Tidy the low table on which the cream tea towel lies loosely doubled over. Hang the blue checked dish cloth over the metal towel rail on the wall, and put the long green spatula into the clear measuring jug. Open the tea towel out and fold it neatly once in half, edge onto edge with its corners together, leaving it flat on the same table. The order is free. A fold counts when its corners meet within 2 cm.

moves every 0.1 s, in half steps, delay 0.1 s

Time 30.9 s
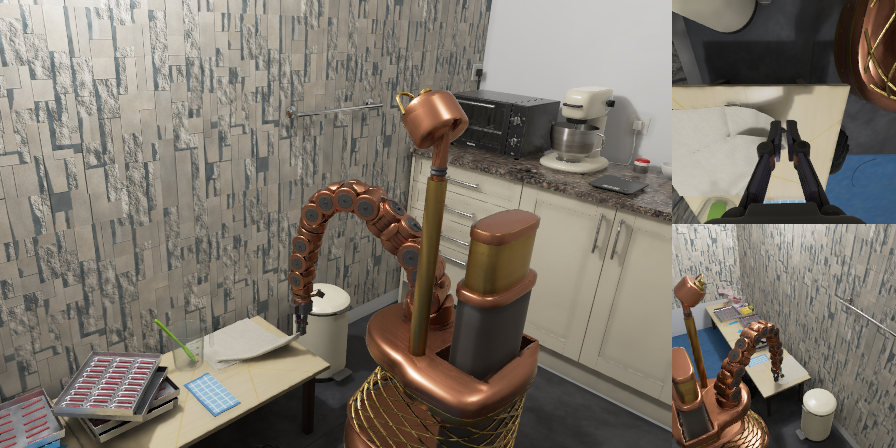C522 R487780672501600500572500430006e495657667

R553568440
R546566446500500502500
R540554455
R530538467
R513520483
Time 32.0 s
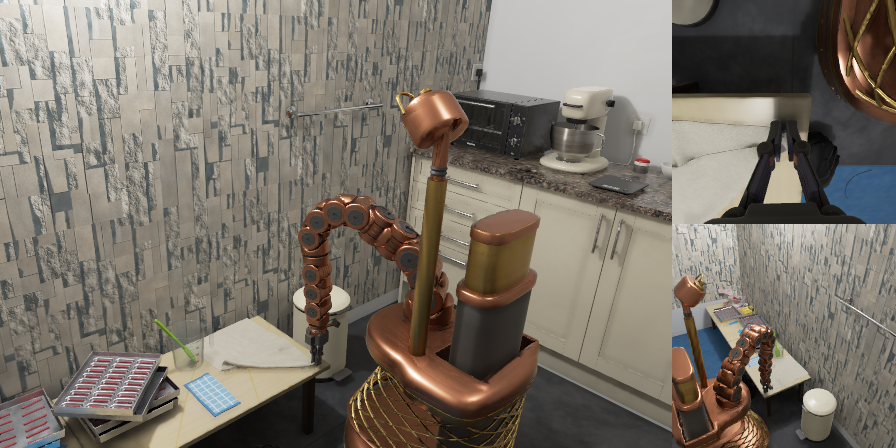C522 R500796658500600500572500430006e493673661

R510498488
hold
hold
hold
hold
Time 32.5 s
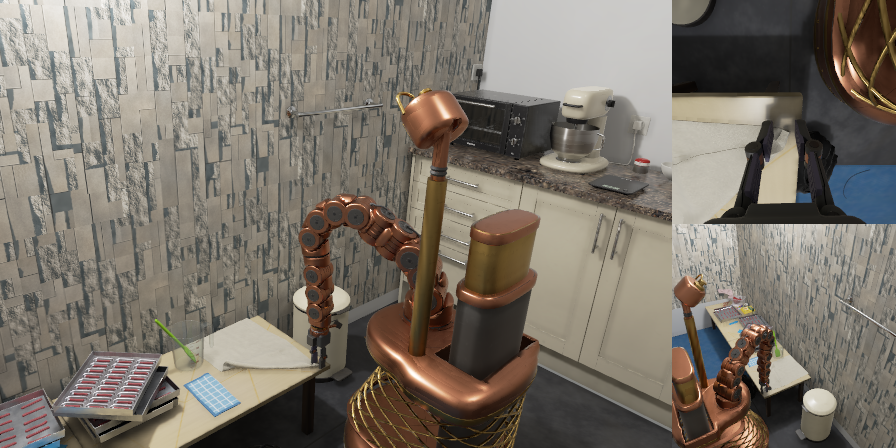C522 R501796656500600500572500430030e493673660

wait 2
R500478500
R493456504500502500500
R467446517500508500500
R439452529500516500500
R416464540498522500500
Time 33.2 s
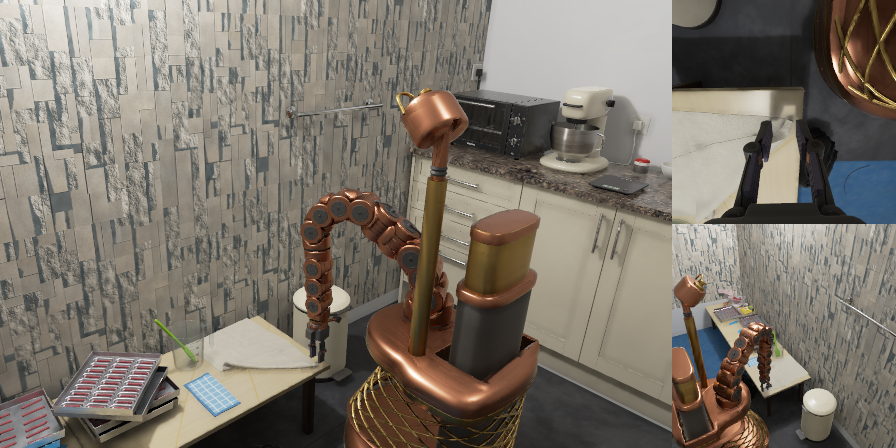C522 R497787658500600500569500428030e494663659

R407478546500524500500
R406488548500524498500
R402492549500522500500
R402498549500522502500
R403506546500522502503
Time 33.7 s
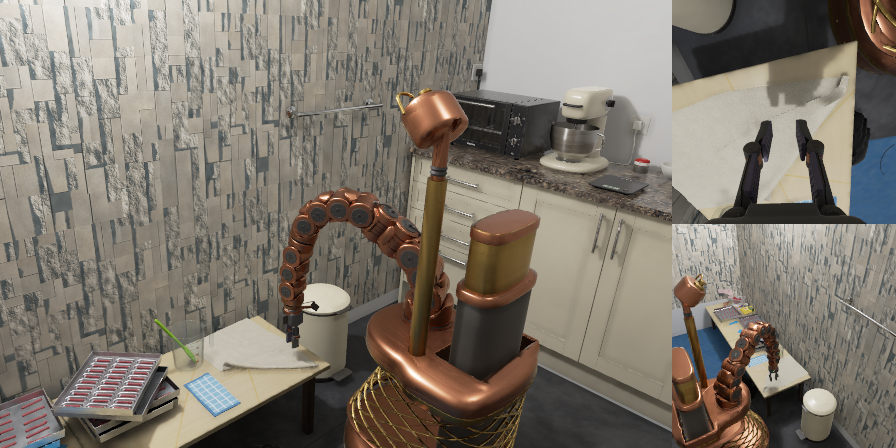C522 R471782670501600500553500415030e486663661

R405512546500522502500
R407518544500520502500
R415524544500518502500
R423522540500516502500
R439520533498514502500
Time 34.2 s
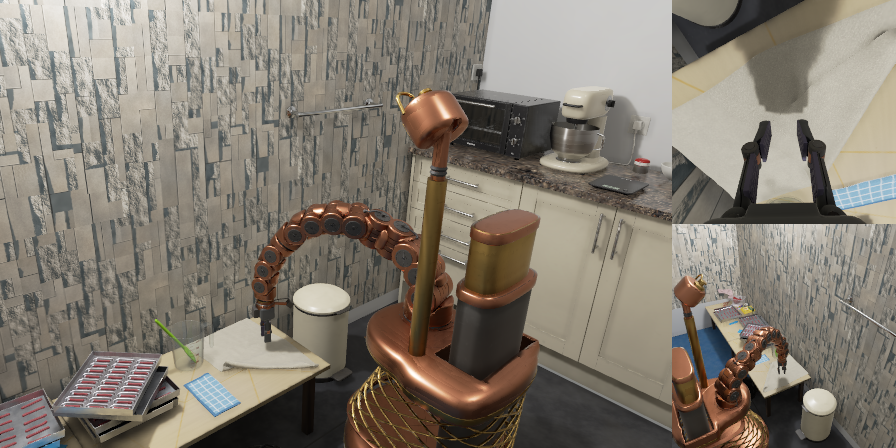C522 R447786681501600500536500407033e478676670

R458514523501508504500
R480508514500504502500
R495504505500502502500
hold
hold
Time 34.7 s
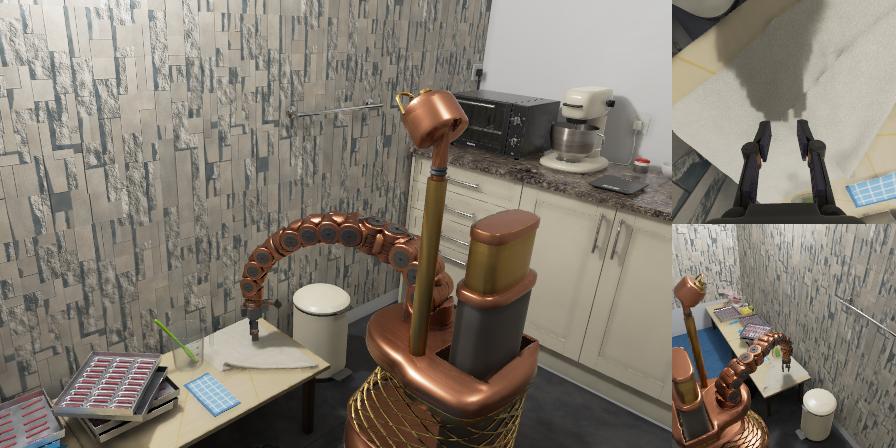C522 R439789685501600500531500405033e477680673

R500500500
hold
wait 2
R498514498
R494526499502502500500
R494530499
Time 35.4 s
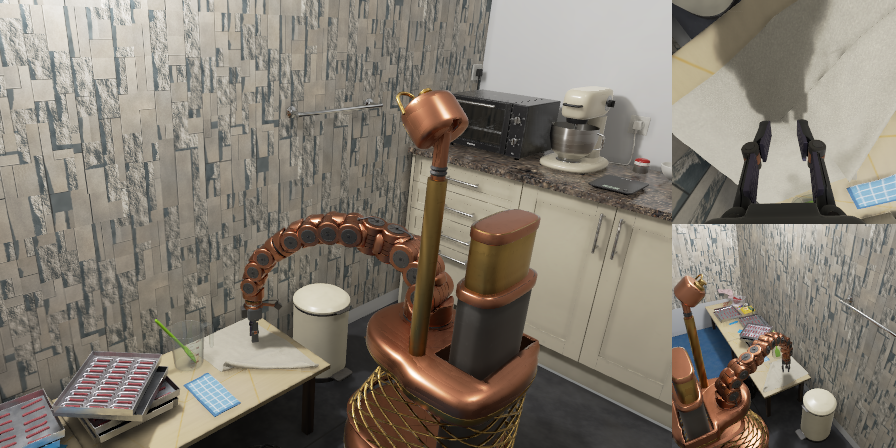C522 R439792685501600500530500405033e476683673

R494524499500502502500
R496518501
R498516498500500502492
R501510496
R502504491500500500483
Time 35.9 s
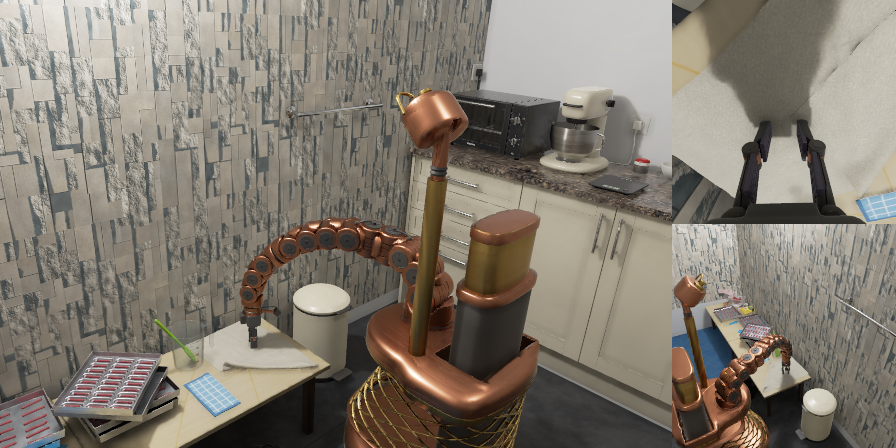C522 R438797684500600501529501404028e476688673

R504500491
R504500489500500500490
R504502489500500500492
R502502489
hold
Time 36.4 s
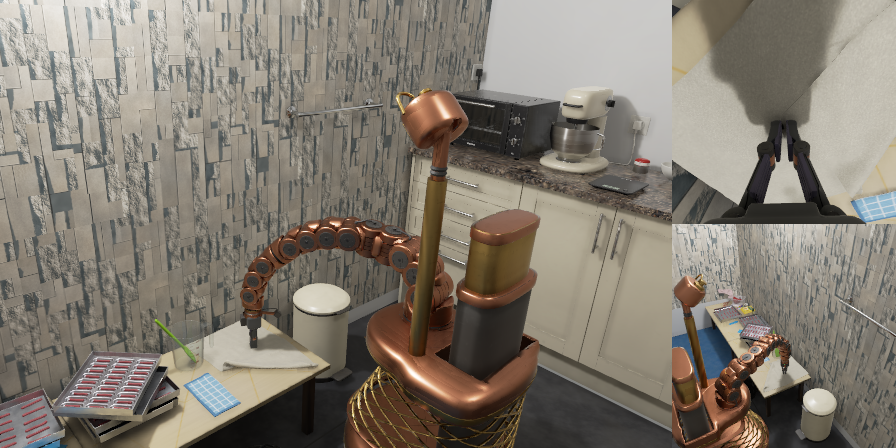C522 R439797681500600501529501404005e476687672

hold
R502500500500500500495
hold
R500502500
hold
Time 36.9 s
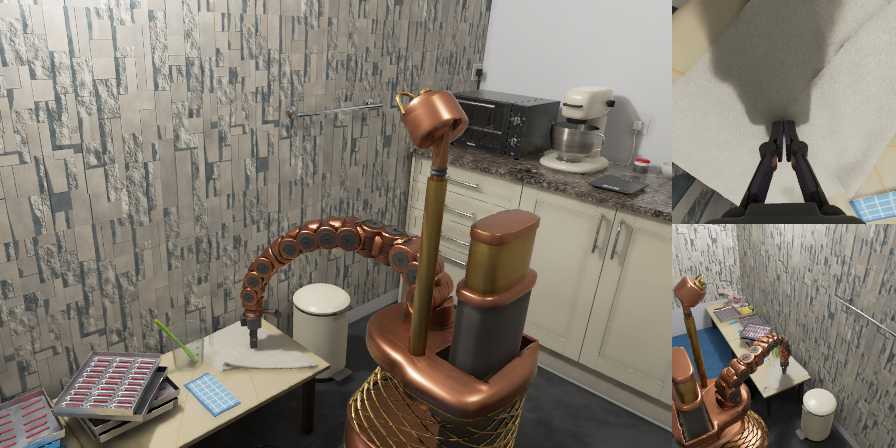C522 R439797681500600501529501404002e476687671

hold
hold
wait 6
R503484487
R506464470500502500500
R508440449500504500500
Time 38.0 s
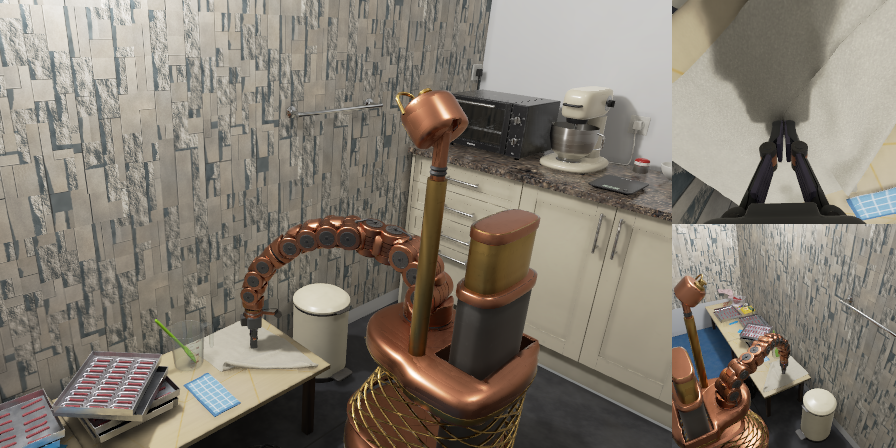C522 R440793678499600501529501404002e476683668

R509430437500506498500
R514424428500508498500
R513426422500510498500
R514428418500510498500
R515436413498510498500
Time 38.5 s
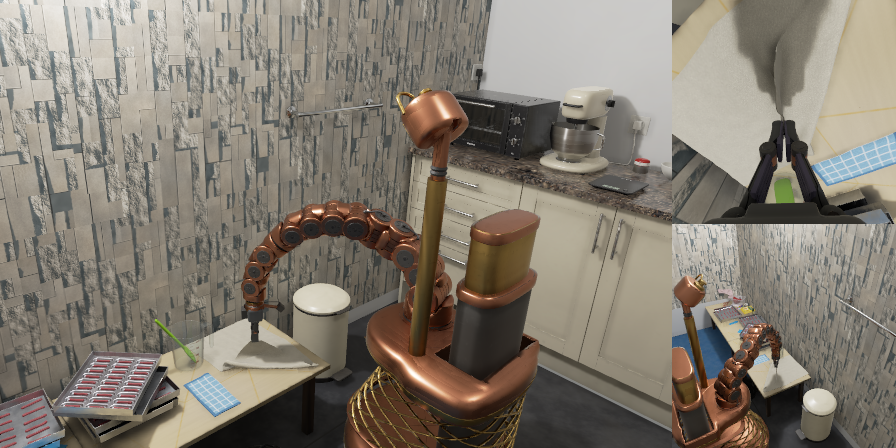C522 R444775660499600501522502402002e478663649

R518448409498512498500
R519468402498512498500
R518498400498512498500
R521530402498512498500
R518552409498510498500
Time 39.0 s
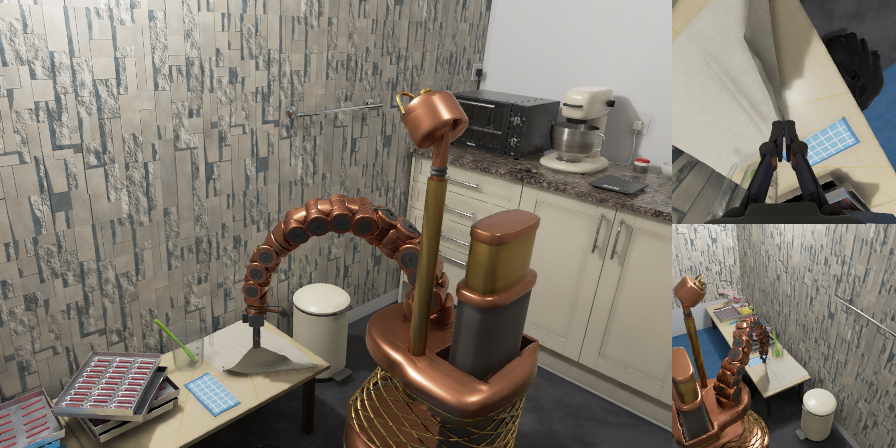C522 R449770635500600500511500401002e481656627

R513562414500510500500
R514570420500510500500
R513570424498508500500
R511568432498506500500
R510566439
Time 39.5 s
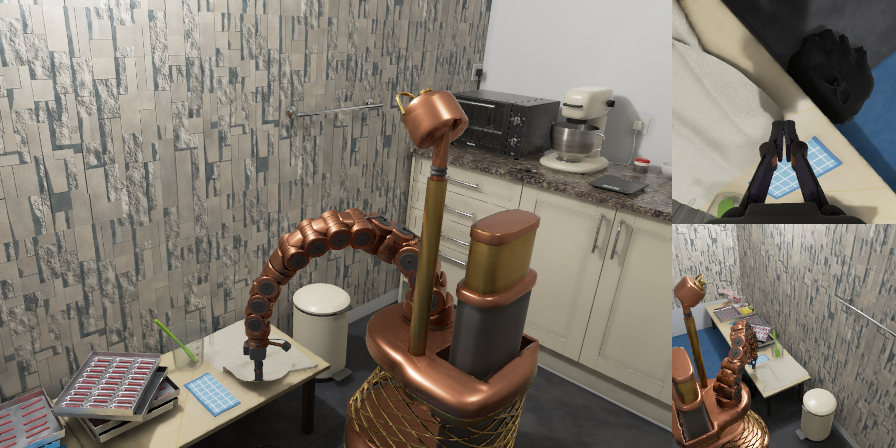C522 R453788614501600501503501400002e480671612

R509552455498502502500
R508534472
R505518487
hold
hold
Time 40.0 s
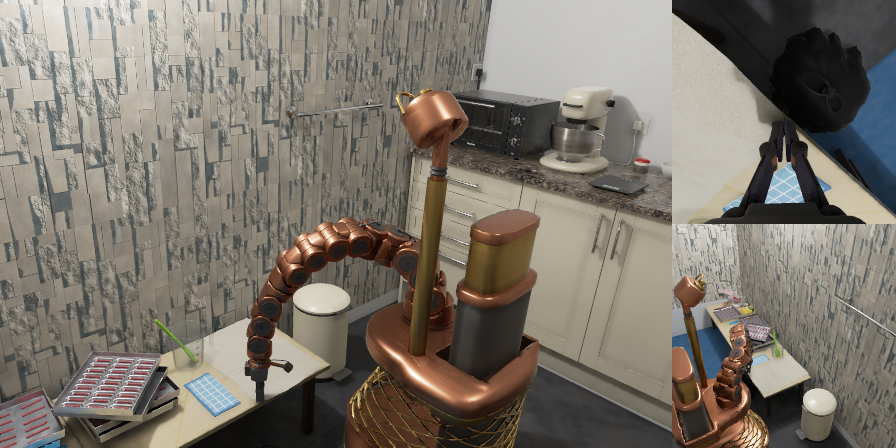C522 R455796607500600500502500400002e480679607

hold
hold
R500500500500500500528
hold
hold
hold
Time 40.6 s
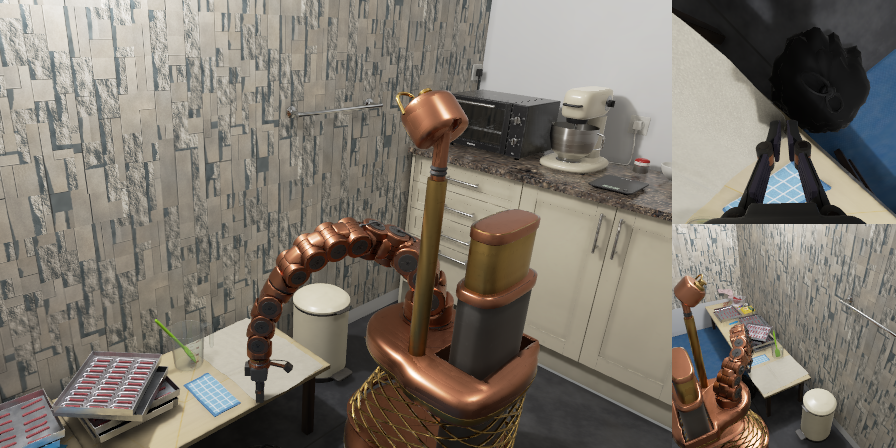C522 R455796607500600500502500400016e480678608

hold
hold
hold
hold
R498486502
R498464502
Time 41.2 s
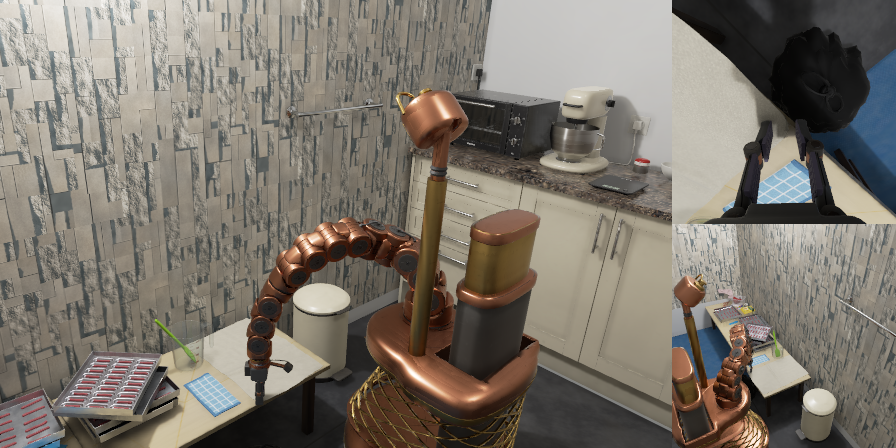C522 R455795607500600500502500400030e480678607

R494450522500500502500
R489450555500500502500
R480458584501500504500
R477474599499500506500
R478486602499500506500
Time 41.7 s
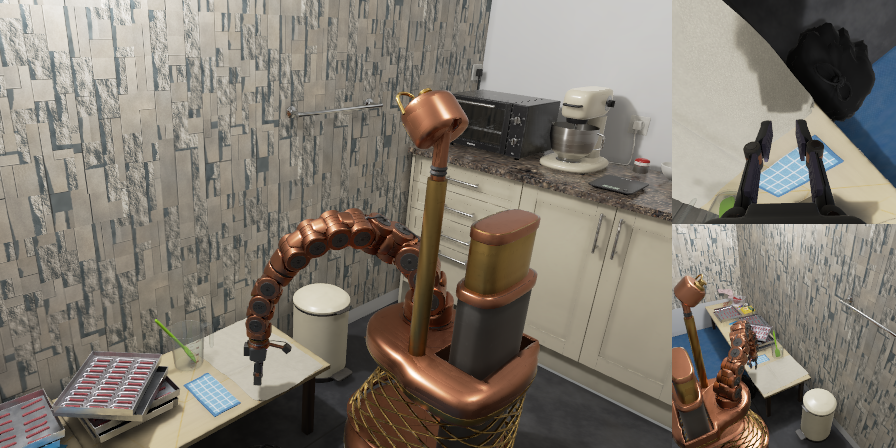C522 R451784622497600499503499400030e479667619

R477490607501502506500
R475490607501500506500
R475490607501500506500
R475490607502500508500
R477492607502500508500
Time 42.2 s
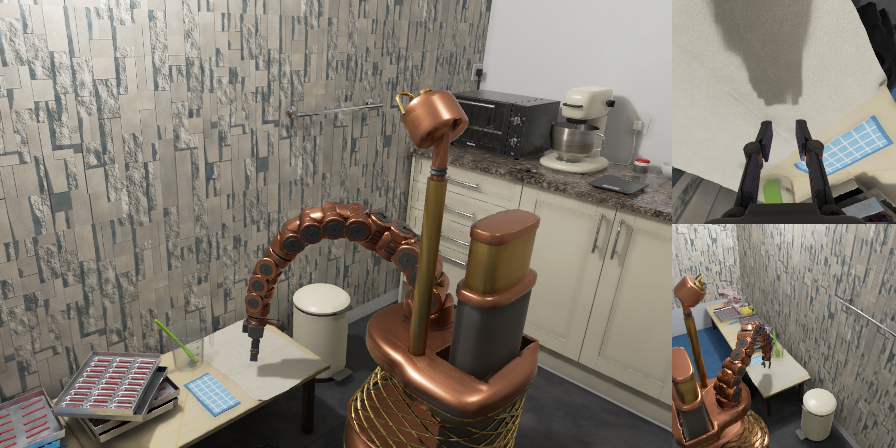C522 R444782651491600499502499400030e478666643

R477496607501500506500
R477498605501500506500
R475498607502502508500
R477502607502502508500
R479508604501500506500
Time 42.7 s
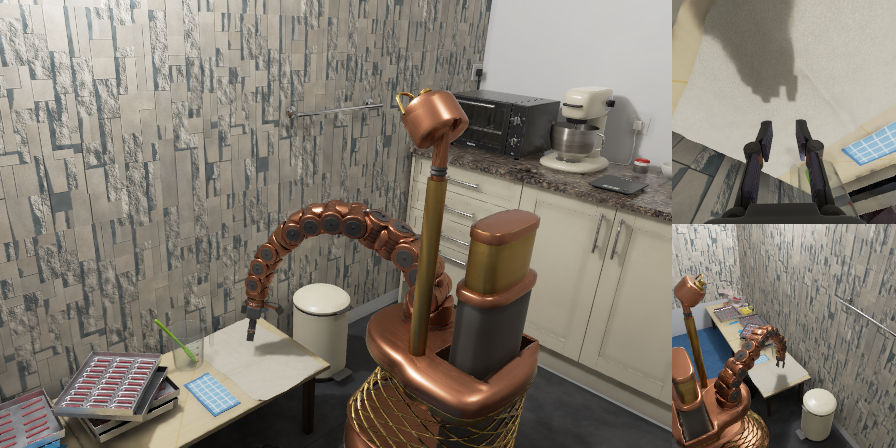C522 R437781679486599499502500400030e479670667

R475508605501500506500
R477508607501500506500
R477512605500500508500
R474516603500500508500
R476518603501500506500
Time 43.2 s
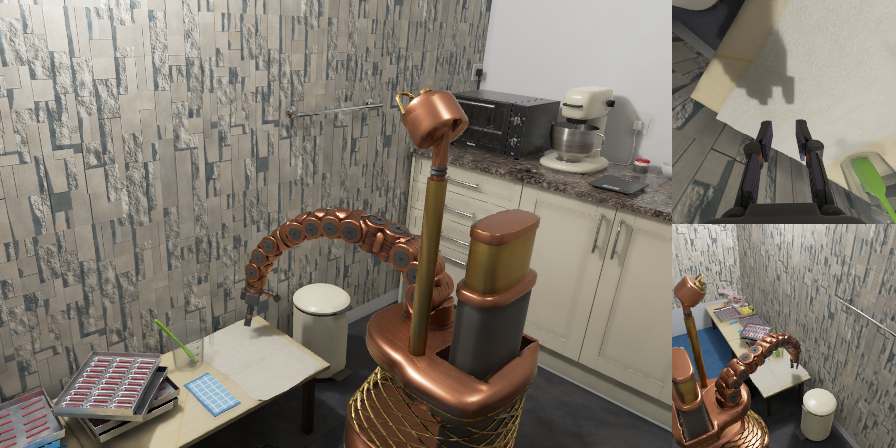C522 R430784707481598499502499400030e482681689

R475518599501500506503
R478514590501500506503
R481512577501500506500
R485512556501500506500e502552518
R491508537e500538508
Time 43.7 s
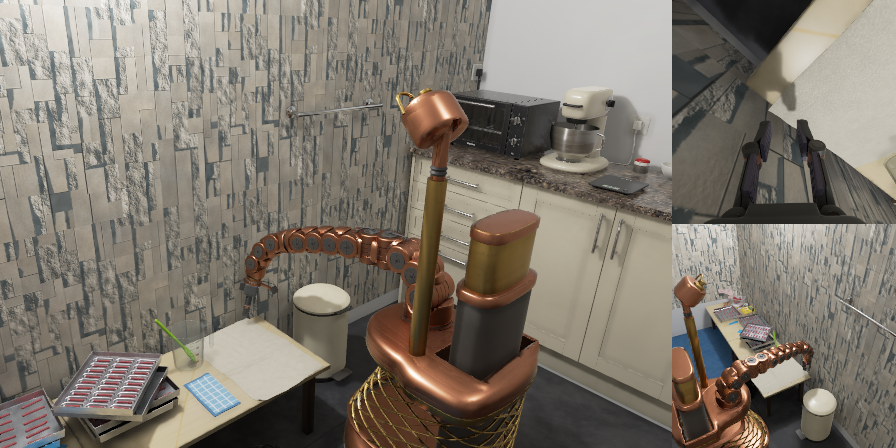C522 R425788729478597499502499400033e484699702

R493502514
hold
R497502496
hold
hold
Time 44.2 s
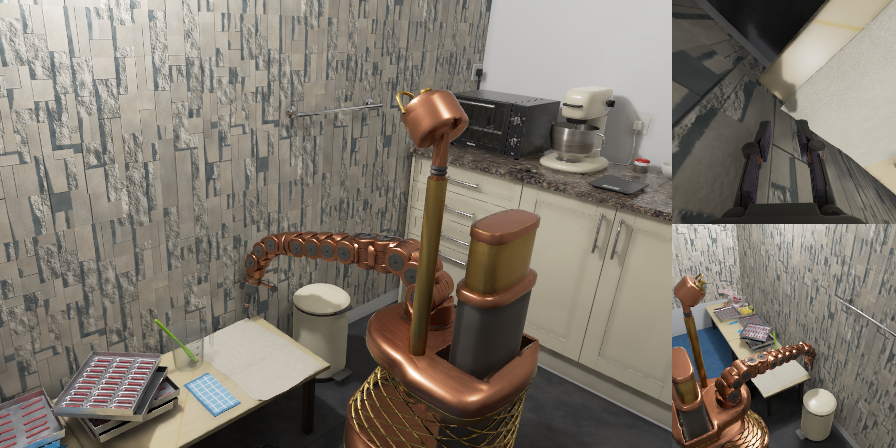C522 R424788731477597499502500400033e484701703

R498512500498500502500
R498526500498498502500
R498532500498498502500
R498530500499498504500
R498524500
R498520500
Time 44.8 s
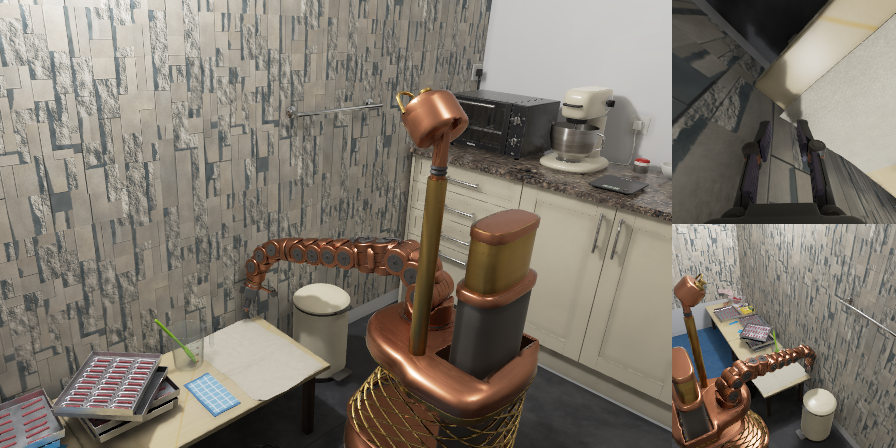C522 R424795731475597498503499400033e485710703

R498512500
R502506500
R507506493499500496500
R511506485500500492500
R512504481500500490500
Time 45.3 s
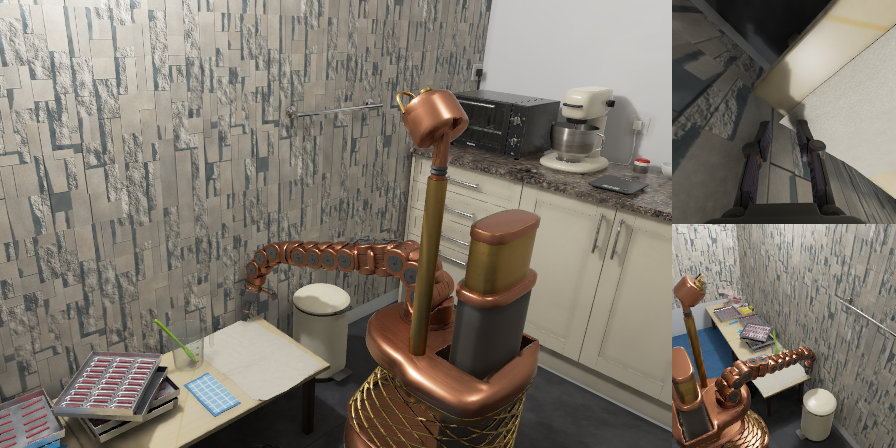C522 R424796730476597497503498400033e485711702

R512504481500500490500
R508504488
hold
hold
hold
